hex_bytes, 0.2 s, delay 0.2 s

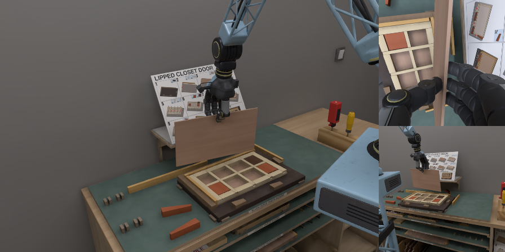R 92 453 1127, -10 97 21, -34 -23 91, 0, tips 0 -9 174, 30 13 178, 0 13 178, -30 13 178. Base. Camera 1610, -2 40 92, 100 5 0

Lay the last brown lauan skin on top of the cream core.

7577BE91A7F981779DFFF800800800800800800800800800800800800800800800
